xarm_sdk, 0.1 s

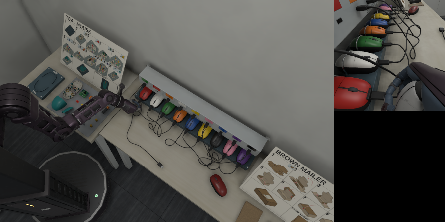R 255 -546 34, 52 -46 -72, -82 -52 -26, 0, tips 14 34 90, 16 42 91, 6 37 55, -8 36 48, -18 34 44. Base. Camera -408 -560 1293, 42 -9 -90, -17 -98 2
arm.set_servo_cartesian([255.0, -545.7, 33.5, -160.2, -40.4, -70.7])
arm.set_gripper_position(0)
arm.move_thumb(13.9, 33.8, 89.8)
arm.move_index(16.1, 42.4, 90.7)
arm.move_middle(5.7, 37.5, 54.8)
arm.move_ring(-8.4, 35.9, 48.3)
arm.move_little(-18.3, 34.1, 44.2)
base.move(0.0, 0.0, 0.0)

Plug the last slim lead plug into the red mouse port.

arm.set_servo_cartesian([254.8, -545.3, 32.8, -160.3, -40.2, -70.8])
arm.set_gripper_position(102)
arm.move_thumb(13.9, 20.8, 91.8)
arm.move_index(14.2, 57.4, 91.7)
arm.move_middle(4.7, 36.5, 61.8)
arm.move_ring(-8.4, 33.9, 54.3)
arm.move_little(-18.3, 34.1, 48.2)
base.move(0.1, 0.0, 0.0)
